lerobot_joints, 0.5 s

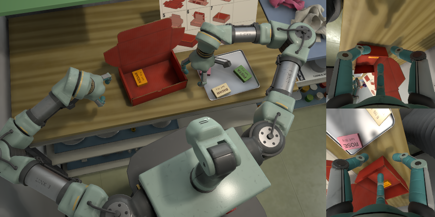R joints 95 57 -91 124 -120 108 106, 406 -254 108, 1 4 -100, -29 96 3, 63, tips 0 -40 147, 34 20 146, -35 20 147. L joints 84 41 -74 119 -132 98 93, 498 105 141, 30 -30 -91, 70 71 0, 53, tips 0 35 147, 30 -17 146, -30 -17 146. Torso joints 339. Base. Camera -37 176 1116, 34 -22 -91, -47 -88 4
{"right_j1.pos": 95.0, "right_j2.pos": 57.1, "right_j3.pos": -90.8, "right_j4.pos": 124.3, "right_j5.pos": -120.4, "right_j6.pos": 107.9, "right_j7.pos": 106.1, "right_grip.pos": 45, "right_thumb_x.pos": 0.0, "right_thumb_y.pos": -39.8, "right_thumb_z.pos": 146.5, "right_index_x.pos": 34.2, "right_index_y.pos": 19.6, "right_index_z.pos": 146.4, "right_middle_x.pos": -34.5, "right_middle_y.pos": 19.8, "right_middle_z.pos": 146.6, "left_j1.pos": 84.2, "left_j2.pos": 40.8, "left_j3.pos": -74.3, "left_j4.pos": 118.9, "left_j5.pos": -131.6, "left_j6.pos": 97.6, "left_j7.pos": 92.9, "left_grip.pos": 37, "left_thumb_x.pos": 0.0, "left_thumb_y.pos": 34.8, "left_thumb_z.pos": 146.5, "left_index_x.pos": 29.8, "left_index_y.pos": -17.3, "left_index_z.pos": 146.1, "left_middle_x.pos": -29.7, "left_middle_y.pos": -17.3, "left_middle_z.pos": 146.3, "t1.pos": 338.9, "forward.pos": 0.0, "left.pos": 0.0, "turn_left.pos": 0.0}

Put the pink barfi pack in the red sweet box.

{"right_j1.pos": 92.6, "right_j2.pos": 62.1, "right_j3.pos": -92.5, "right_j4.pos": 110.7, "right_j5.pos": -123.9, "right_j6.pos": 108.5, "right_j7.pos": 108.2, "right_grip.pos": 45, "right_thumb_x.pos": 0.0, "right_thumb_y.pos": -40.0, "right_thumb_z.pos": 146.5, "right_index_x.pos": 33.8, "right_index_y.pos": 20.0, "right_index_z.pos": 146.5, "right_middle_x.pos": -34.7, "right_middle_y.pos": 19.8, "right_middle_z.pos": 146.5, "left_j1.pos": 84.2, "left_j2.pos": 40.8, "left_j3.pos": -74.4, "left_j4.pos": 118.8, "left_j5.pos": -131.6, "left_j6.pos": 97.7, "left_j7.pos": 92.9, "left_grip.pos": 37, "left_thumb_x.pos": 0.0, "left_thumb_y.pos": 35.0, "left_thumb_z.pos": 146.7, "left_index_x.pos": 29.8, "left_index_y.pos": -17.1, "left_index_z.pos": 145.9, "left_middle_x.pos": -29.9, "left_middle_y.pos": -17.5, "left_middle_z.pos": 146.4, "t1.pos": 338.9, "forward.pos": -0.1, "left.pos": 0.0, "turn_left.pos": 0.0}
